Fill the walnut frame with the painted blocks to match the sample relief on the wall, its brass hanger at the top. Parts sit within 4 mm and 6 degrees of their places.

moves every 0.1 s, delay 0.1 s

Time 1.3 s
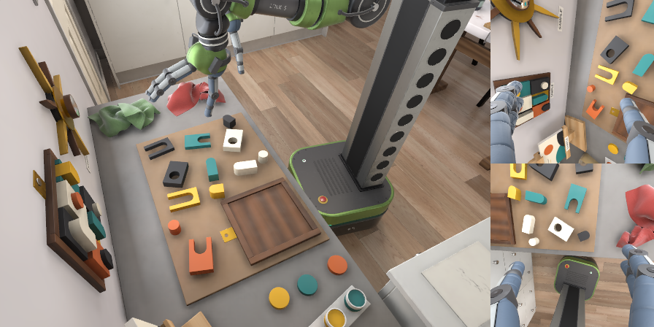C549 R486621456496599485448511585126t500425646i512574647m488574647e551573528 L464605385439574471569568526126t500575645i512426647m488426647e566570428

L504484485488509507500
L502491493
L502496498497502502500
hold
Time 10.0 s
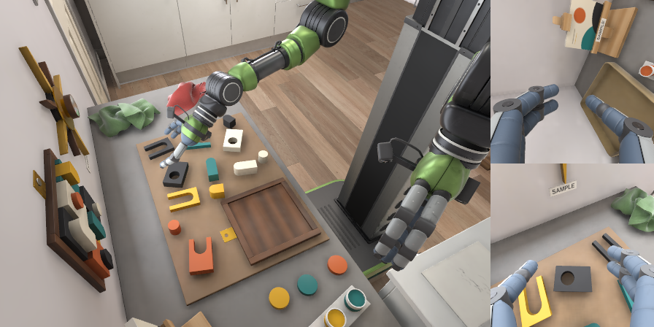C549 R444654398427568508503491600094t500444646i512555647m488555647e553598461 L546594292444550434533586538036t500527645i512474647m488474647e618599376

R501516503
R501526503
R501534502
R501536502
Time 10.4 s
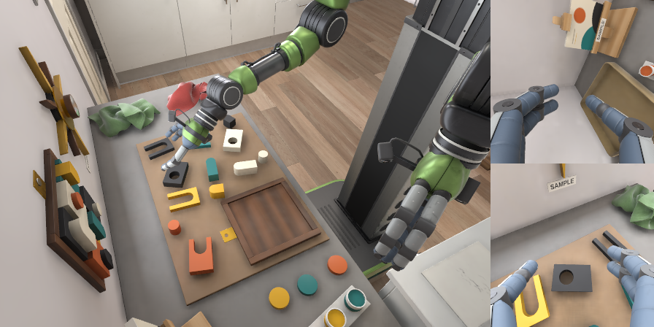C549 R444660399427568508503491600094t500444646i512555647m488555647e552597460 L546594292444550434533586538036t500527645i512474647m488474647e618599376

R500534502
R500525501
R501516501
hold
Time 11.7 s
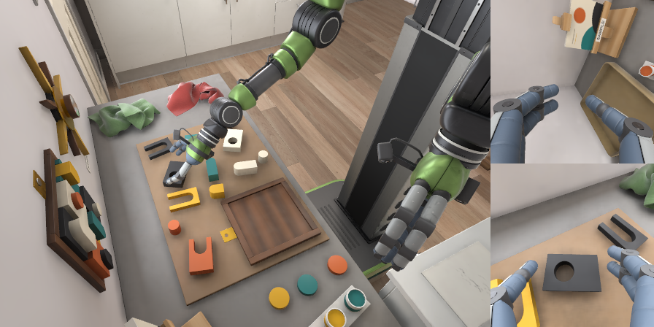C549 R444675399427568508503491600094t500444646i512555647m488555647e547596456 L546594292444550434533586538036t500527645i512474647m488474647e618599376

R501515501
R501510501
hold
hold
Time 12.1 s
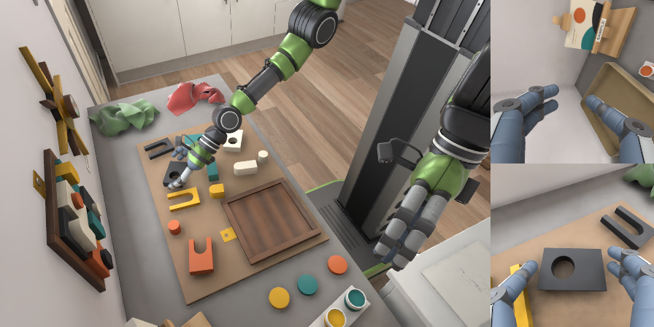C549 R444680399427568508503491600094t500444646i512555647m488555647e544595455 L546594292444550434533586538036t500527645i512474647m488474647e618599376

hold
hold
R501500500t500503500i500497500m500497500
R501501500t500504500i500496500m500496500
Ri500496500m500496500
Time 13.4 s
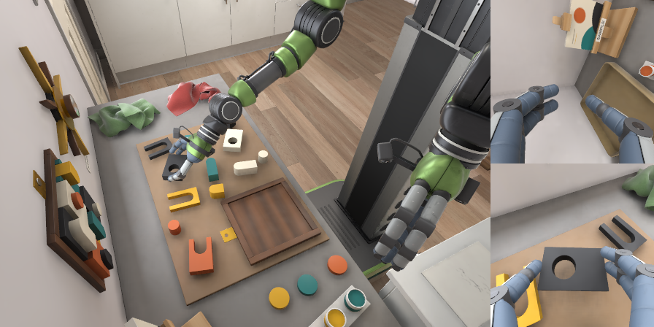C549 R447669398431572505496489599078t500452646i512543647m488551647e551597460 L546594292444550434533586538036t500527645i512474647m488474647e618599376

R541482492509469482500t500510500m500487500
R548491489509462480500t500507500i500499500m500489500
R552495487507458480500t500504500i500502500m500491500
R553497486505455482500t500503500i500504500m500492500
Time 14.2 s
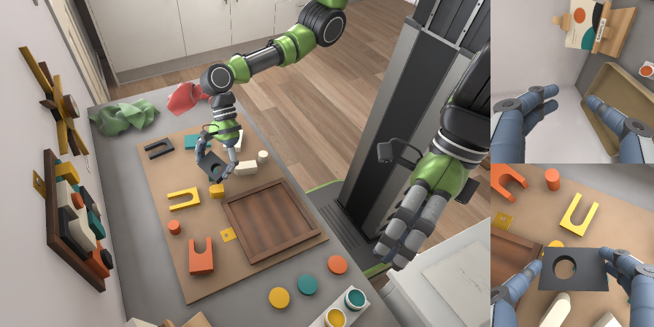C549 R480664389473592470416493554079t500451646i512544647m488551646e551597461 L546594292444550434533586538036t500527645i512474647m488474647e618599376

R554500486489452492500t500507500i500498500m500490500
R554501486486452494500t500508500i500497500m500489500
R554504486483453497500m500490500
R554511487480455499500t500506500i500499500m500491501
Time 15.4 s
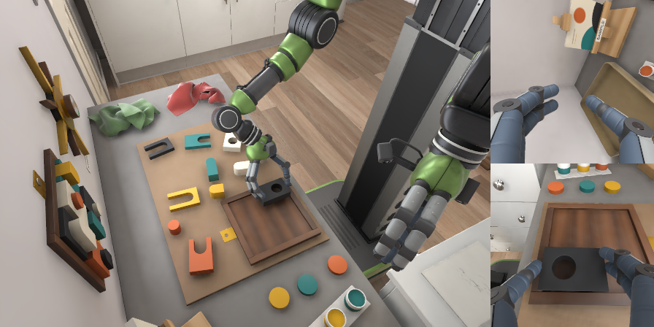C549 R518676378530568434413492452079t500451645i512543647m488551646e545595454 L546594292444550434533586538036t500527645i512474647m488474647e618599376

Rt500507500i500498500m500491500
Rt500505500i500501500m500492500
Rt500504500i500502500m500493500
R500499501501500501500t500502500i500503500m500494500
R501500500502500502500
R501502499503500502500i500502500m500495500
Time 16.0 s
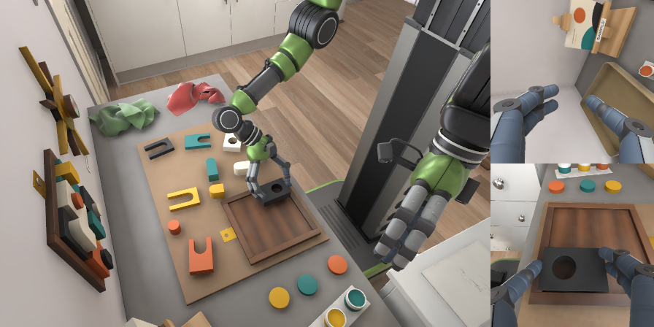C549 R518676378530569434413491451080t500451645i512544647m488551646e545595454 L546594292444550434533586538036t500527645i512474647m488474647e618599376

R501506499t500504500m500493500
R501507501t500506500i500499500m500492500
R501506503t500507500i500497500m500491500
R501504504
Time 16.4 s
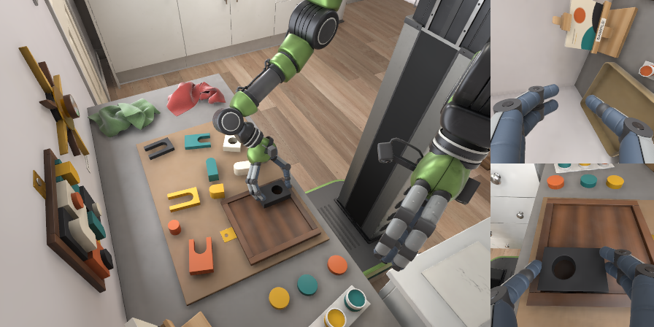C549 R518679378529571436413492451079t500451645i512544647m488550646e545594453 L546594292444550434533586538036t500527645i512474647m488474647e618599376

Rt500506500i500499500m500492500
R502500503t500504500i500501500m500493500
Rt500503500m500494500
Ri500502500
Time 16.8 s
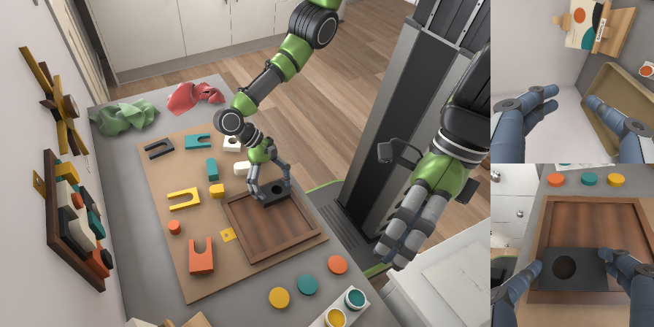C549 R518679379529571436413491451079t500451645i512543647m488551646e545595453 L546594292444550434533586538036t500527645i512474647m488474647e618599376

Ri500502500m500494501
Rt500502501i500502500m500495501
hold
Rt500502500m500496500
Rt500501500i500499500m500498500
R501498500t500499499i500501500m500501500
R501495500t500498500i500502500m500502500
R500489500t500496500i500504500m500503500
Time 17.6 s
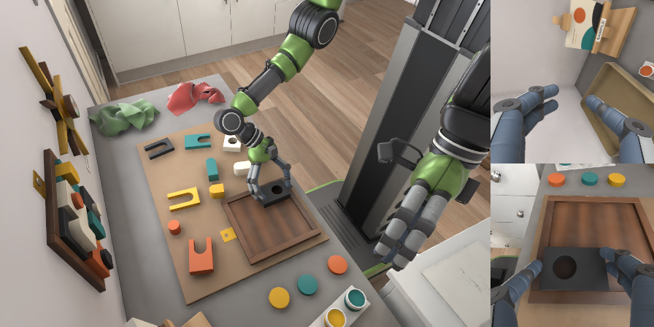C549 R518679379529571436413492451081t500450645i512545647m488553647e545595454 L546594292444550434533586538036t500527645i512474647m488474647e618599376

R498474500501501501500t500495500i500505500m500504500
R495458500502503501500t500494500i500508500m500504500
R485445498506510501500t500496500i500507500m500501500
R473439497510519502500m500499500
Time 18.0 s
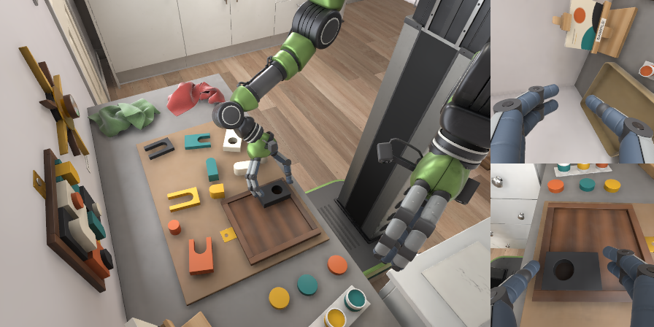C549 R517670379527572436412492453092t500445645i512551647m488556647e550596457 L546594292444550434533586538036t500527645i512474647m488474647e618599376

R457447494514530504500
R444459492516539506500
R437476490515545507500
R433487490511549509500
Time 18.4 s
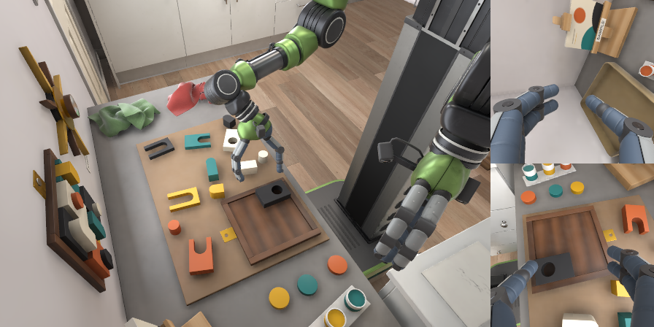C549 R502654377502583444402492484094t500444646i512554647m488555647e550597458 L546594292444550434533586538036t500527645i512474647m488474647e618599376

R432495490506550511500
R432498490501551514500
R432499490497550516500
R435500490493547518500
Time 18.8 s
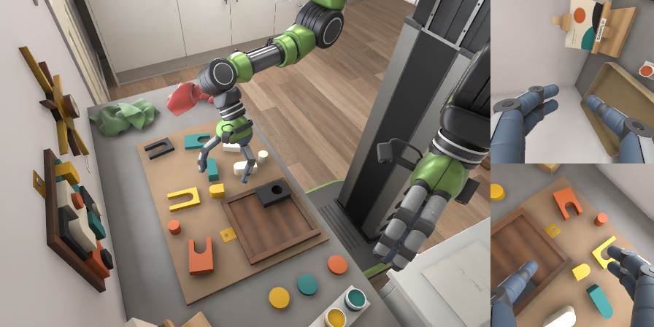C549 R478652373464584460410480538094t500444646i512555647m488555647e549596457 L546594292444550434533586538036t500527645i512474647m488474647e618599376

R443500491491540518500
R453500493490531517500
R469499496492520512500
R483499499495511508500
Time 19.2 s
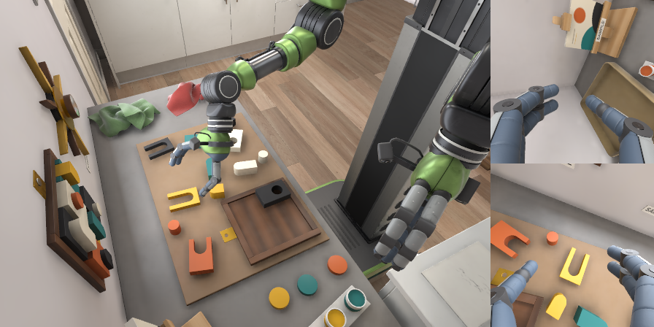C549 R459652371435572476440471574094t500444646i512555647m488555647e548596454 L546594292444550434533586538036t500527645i512474647m488474647e618599376

R493500500
R498500501499502502500
hold
hold
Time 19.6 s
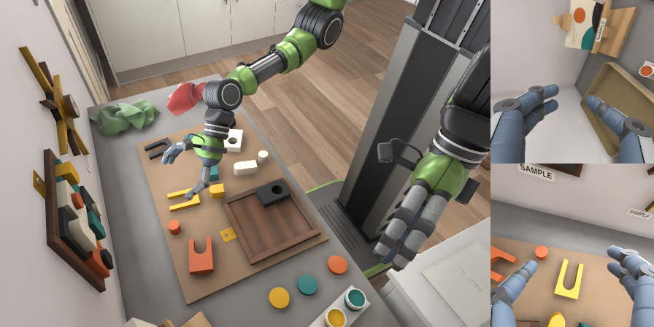C549 R456652370430568478446471579094t500444646i512555647m488555647e548596454 L546594292444550434533586538036t500527645i512474647m488474647e618599376

hold
R501502500 L501501501
R501508500e499508499 L501507501e500508499
R501516500e499517499 L501516501e500517499
R501525501e499524499 L501526501e500525500
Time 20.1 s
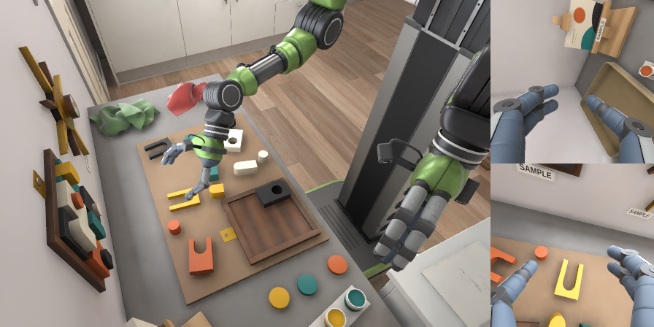C549 R456654370430568478446470579094t500444646i512555647m488555647e548598454 L546596292444550434533586538036t500527645i512474647m488474647e618601377

R500531501e499527499 L500532501e502527502
R500531501e499527499 L500531501e502527502
R500528501e499527499 L501528501e501527501
R501526501e500527500 L501526501e500527500
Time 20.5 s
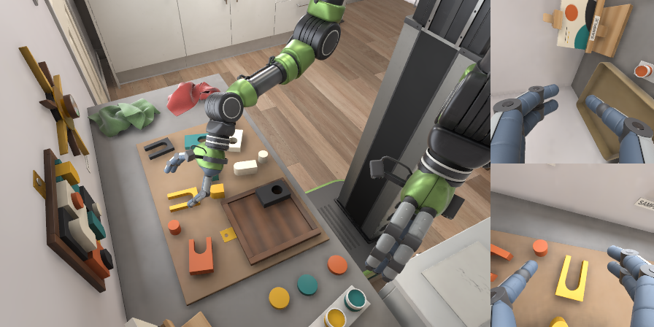C549 R456664370430568478446470579094t500444646i512555647m488555647e548606454 L546606292444550434533586538036t500527645i512474647m488474647e619610377

R501524501e500527500 L501524501e499527499
R501520501e500527500 L501519501e497527496
L501511501e497519496
hold
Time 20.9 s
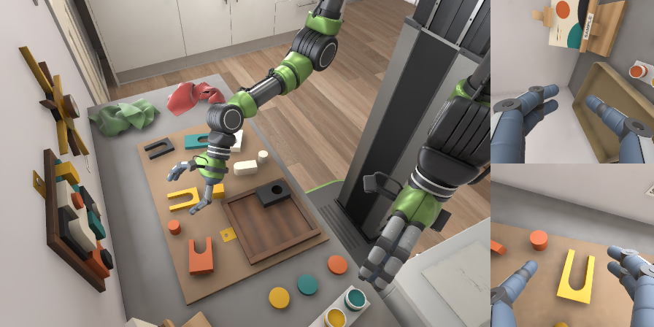C549 R456672370430568478446471579094t500444646i512555647m488555647e548615454 L546614292444550434533586538036t500527645i512474647m488474647e618618377

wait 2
Rt500501500m500499500
R501500501t500509500i500492500m500491500
R501501501t500512500i500489500m500488500
R501503501t500512500i500489500m500488500
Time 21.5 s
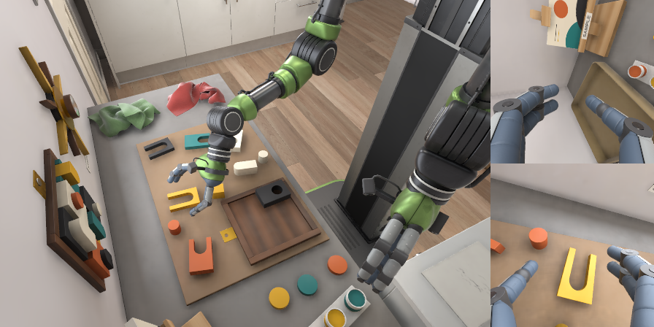C549 R456672370430568478446470579086t500448646i512551647m488551647e548616454 L546614292444550434533586538036t500527645i512474647m488474647e618619376

R501504501t500512500i500489500m500488500
R501506501t500512500i500489500m500488500
R501506500t500512500i500488500m500488500
R501507500t500512500i500488500m500488500
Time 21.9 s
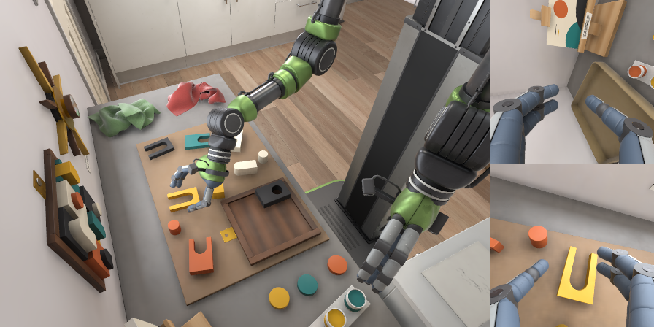C549 R456674370430568478446470579058t500463646i512538647m488537647e548616454 L546614292444550434533586538036t500527645i512474647m488474647e618619376

R501507500t500512500i500488500m500488500
R501508501t500512500i500487500m500488500
R501508501t500511500i500487500m500488500
R500507501t500503499i500497499m500498499
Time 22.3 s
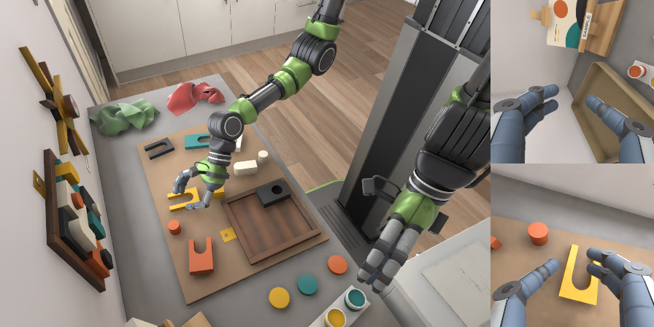C549 R456677370430568478446471579029t500477646i512524647m488523647e548615454 L546614292444550434533586538036t500527645i512474647m488474647e618619376

R501507501t500507498i500494498m500495499
R501508501t500502500i500498500m500499500
R501508501t500505499i500495499m500495499
R501507501t500507498i500493499m500494499
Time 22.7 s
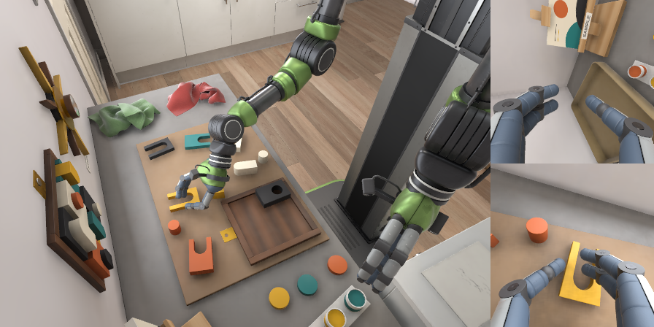C549 R456679370430568478446470579018t500483645i512518646m488518646e547615453 L546614292444550434533586538036t500527645i512474647m488474647e618619376

R501507501t500499500i500499500m500500501
R500506501t500502500i500498500m500498500
R500506501t500496502i500502501m500501501
R500505501
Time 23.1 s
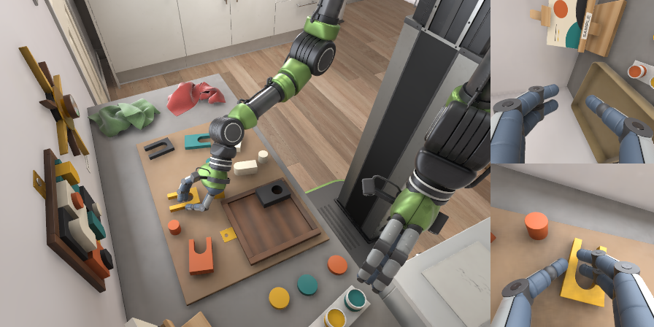C549 R456682370430568478446470579013t500485644i512514646m488516646e547615453 L546614292444550434533586538036t500527645i512474647m488474647e618619376

hold
hold
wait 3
Rt500504500i500496500m500495500
hold
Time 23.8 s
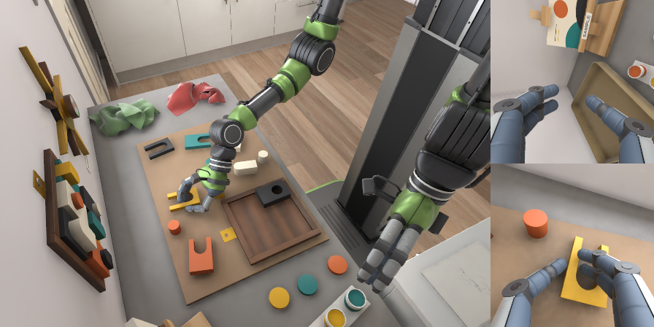C549 R456683370430568478446471579015t500484645i512515646m488516647e547615453 L546614292444550434533586538036t500527645i512474647m488474647e618619376

Rt500504500i500495500m500495500
Rt500505500i500495500m500495500
Rt500499500i500495500m500499500
Rt500499500i500495500
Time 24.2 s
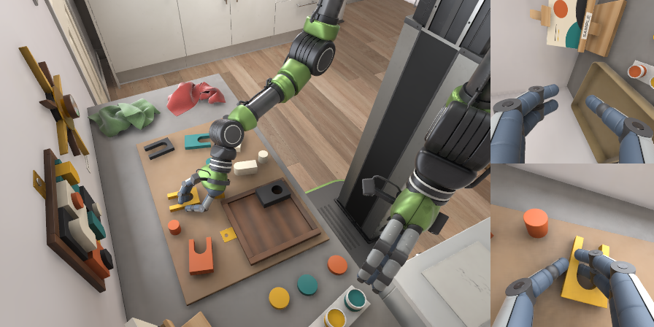C549 R456683370430568478446471579007t500488646i512510647m488512647e547615453 L546614292444550434533586538036t500527645i512474647m488474647e618619376

Ri500495500m500500499
Rt500504499i500499500m500496499
Rt500508497i500497498m500493497
Rt500511496i500496497m500491497
R501498500i500495497
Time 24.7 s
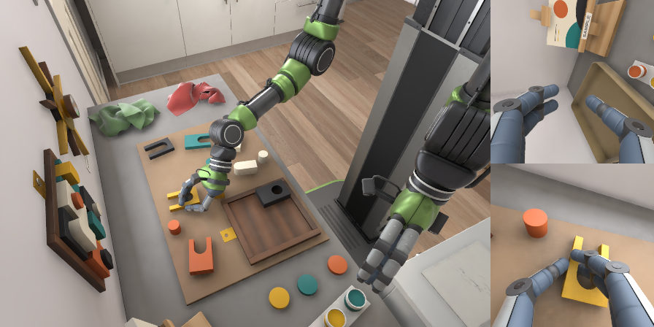C549 R456683370430568478446470579003t500489645i512505646m488512647e547615453 L546614292444550434533586538036t500527645i512474647m488474647e618619376

R501494500t500508497i500497499m500490497
R500485501t500506498i500500501m500491497
R500472501i500501501m500490496
R503463501
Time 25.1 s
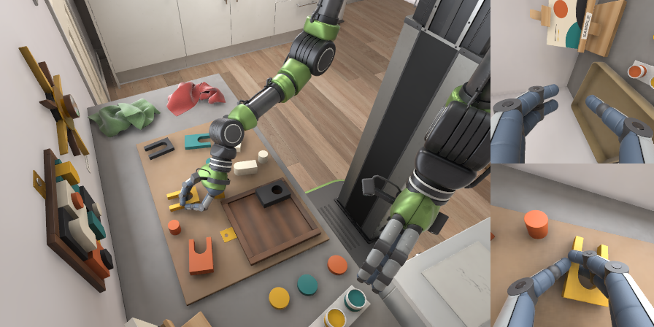C549 R456680370430568478446470579001t500490645i512503645m488513647e548615453 L546614292444550434533586538036t500527645i512474647m488474647e618619376

R508461500i500501500
R520469498
R534480496500499500500
R550490494500497500500
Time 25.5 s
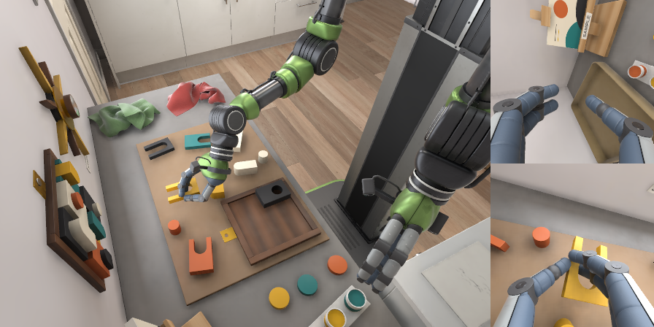C549 R460669370430568478446471579001t500490645i512504645m488512647e552617456 L546614292444550434533586538036t500527645i512474647m488474647e618619376

R564496492500496500500
R572498491500496500500
R576499490500496500500
R577499490500496500500
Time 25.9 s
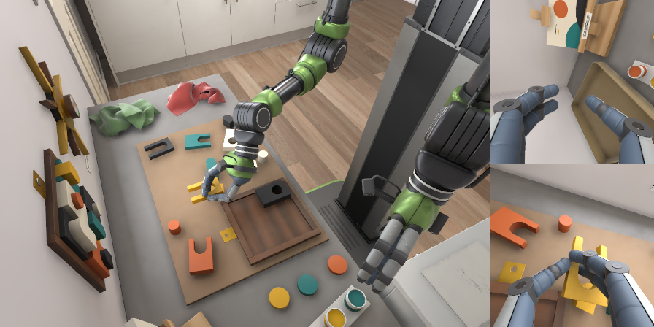C549 R480668367431568476443470577001t500490645i512504645m488512647e562619464 L546614292444550434533586538036t500527645i512474647m488474647e618619376

R578499490500496500500
R577501490500496500500t500507497m500488495
R577504490500496500500t500508497i500499500m500487495
R571510491499496500500t500509496
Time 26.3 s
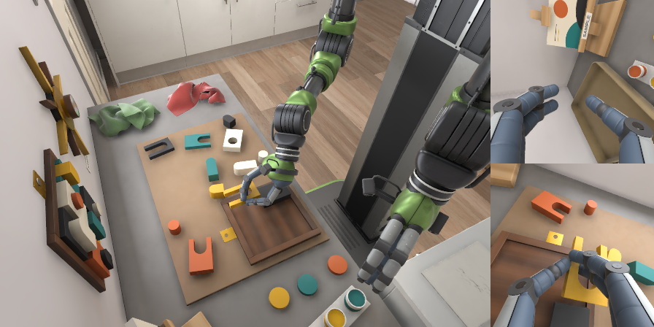C549 R506668363432568473440470574001t500490645i512504645m488512647e568619471 L546614292444550434533586538036t500527645i512474647m488474647e618619376

R562516493499496500500
R547518495m500487494
R530515497t500506497m500488495
R516509499500499499500t500505498i500501500m500489495
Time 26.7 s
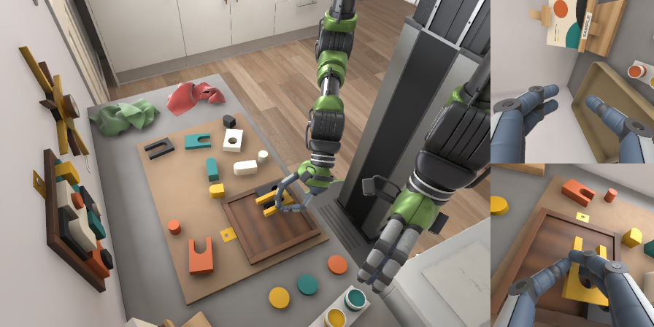C549 R525673360433568470438470572001t500490645i512504645m488512647e568619474 L546614292444550434533586538036t500527645i512474647m488474647e618619376

R507505500
hold
Ri500502501
R501499501
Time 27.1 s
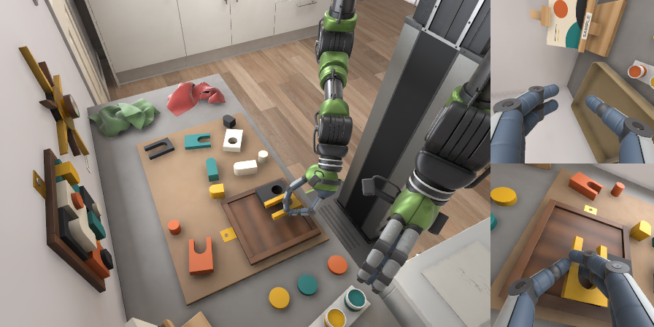C549 R528675360434569470437471572002t500490645i512505646m488512647e568619474 L546614292444550434533586538036t500527645i512474647m488474647e618619376

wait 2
Rt500505498i500499500
R501501500502500503500
R501502498506501507500
R501503497508502508500
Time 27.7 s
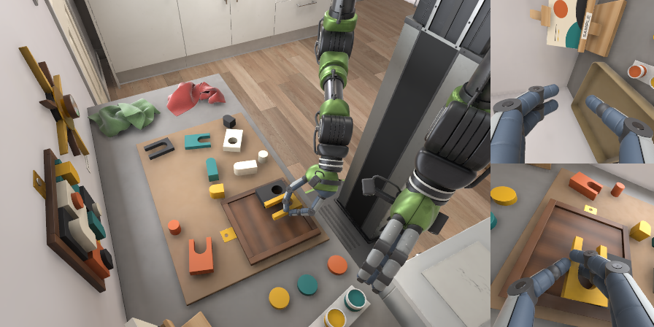C549 R528675360432567472438467571002t500490645i512505646m488512647e568619473 L546614292444550434533586538036t500527645i512474647m488474647e618619376

hold
R501501499
R501503500
R501505501
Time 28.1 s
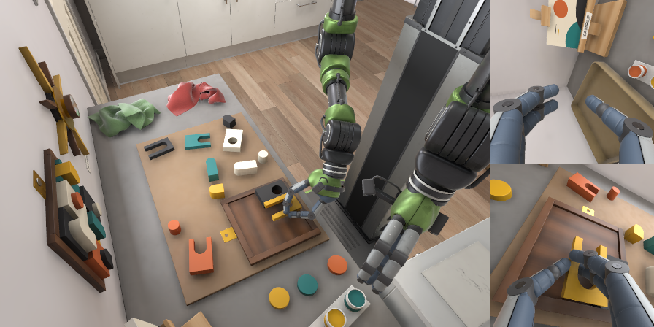C549 R528676359428565476441461570002t500490645i512505646m488512647e568619470 L546614292444550435533586538036t500527645i512474647m488474647e618619376

R501507501
R501508501
R501509501
R500510501
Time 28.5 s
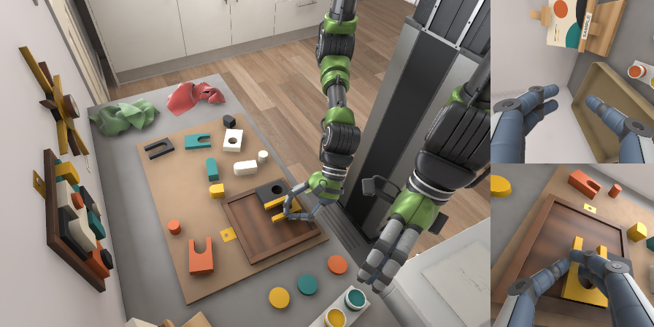C549 R528679359428565476441461570002t500490645i512505646m488512647e567619469 L546614292444550434533586538036t500527645i512474647m488474647e618619376

R500509501
R501507502
R502503503
R502501504
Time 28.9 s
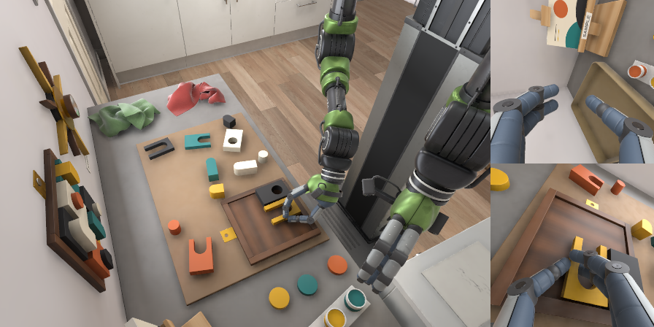C549 R528681359428565476441461570002t500490645i512505646m488512647e567619469 L546614292444550434533586538036t500527645i512474647m488474647e618619376

hold
hold
hold
Rt500504499i500501500m500492497
R501498501t500501500i500501500m500497499
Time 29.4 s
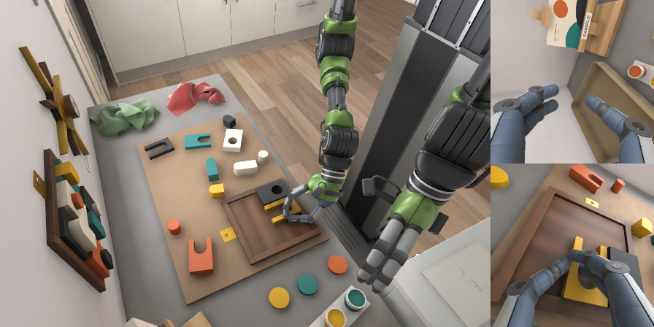C549 R528681360428565476441461570002t500490645i512505646m488512647e567619469 L546614292444550434533586538036t500527645i512474647m488474647e618619376

R501495501t500499500m500501500
R501490501t500498500i500502500m500502500
R500478501t500497500i500503500m500503500
R499467503t500496499i500505500m500504499
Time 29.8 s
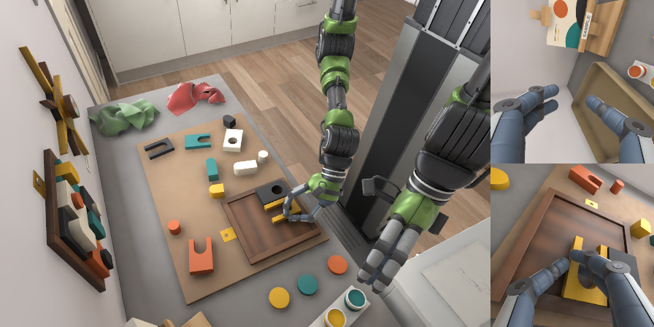C549 R529679360428565476441461570006t500487645i512506646m488514647e568619470 L546614292444550434533586538036t500527645i512474647m488474647e618619376

R494463509499501498500t500496500i500508501m500503500
R487467517499503495500i500508501m500501500
R475478531498506490500
R465487542497508486500
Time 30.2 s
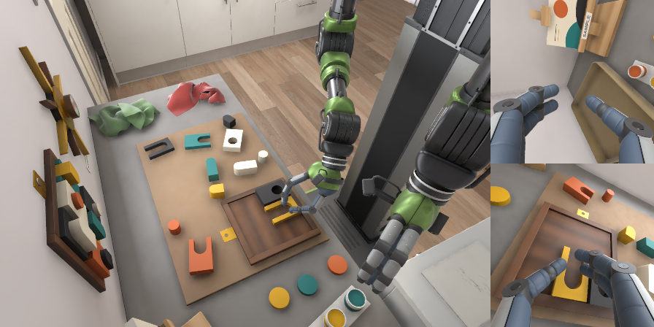C549 R526669363430568477440463572015t500484645i512514646m488517647e568619475 L546614292444550434533586538036t500527645i512474647m488474647e618619376

R456494553497511483500
R451496558497512481500
R449497561497513480500
R449498562498514480500
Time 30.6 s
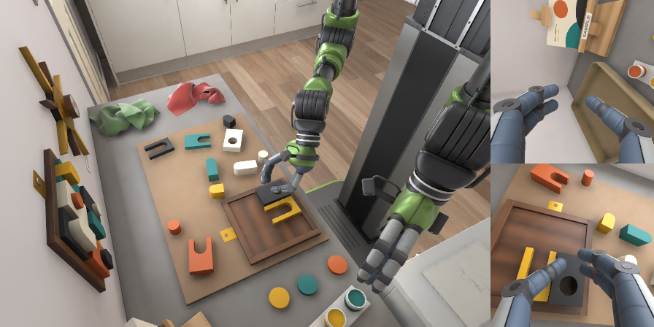C549 R512667380443580482443478579016t500483645i512516647m488516647e573619481 L546614292444550434533586538036t500527645i512474647m488474647e618619376

R449498562499515481500
R448498562500515481500
R447499562500515481500
R447499562501516481500
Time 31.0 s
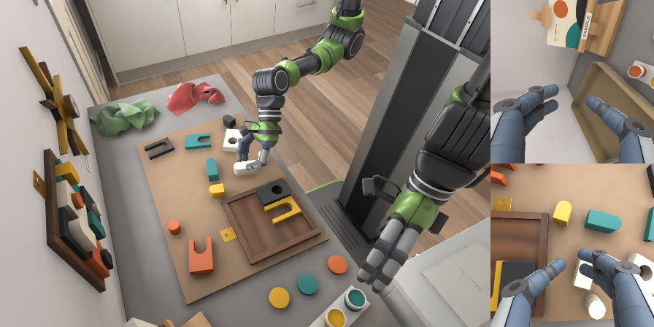C549 R497667398458590487452490587016t500483645i512516647m488516647e575619479 L546614292444550434533586538036t500527645i512474647m488474647e618619376

R447499563502516481500
R447499563504516482500
R447501563505516482500
R449505561505516483500
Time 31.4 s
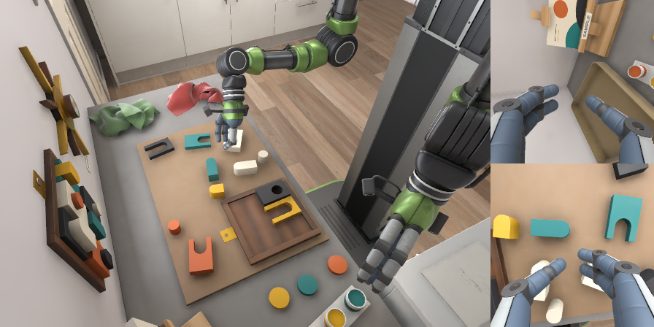C549 R478667421479598495469499595016t500483645i512516647m488516647e562619470 L546614292444550435533586538036t500527645i512474647m488474647e618619376

R454511555505515484500
R462515546505513487500
R474514532504509491500
R485511519503505495500
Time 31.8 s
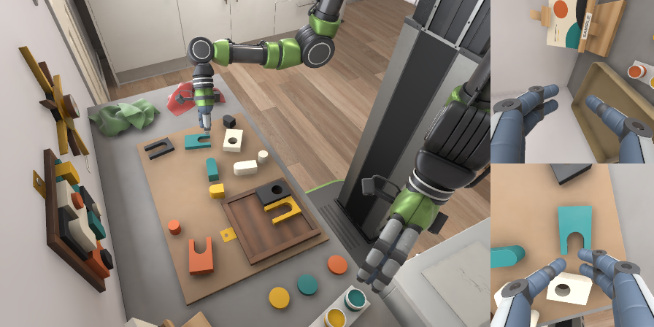C549 R463671439497600501484498599016t500483645i512516647m488516647e546617469 L546614292444550434533586538036t500527645i512474647m488474647e618619376

R493506509
hold
hold
hold
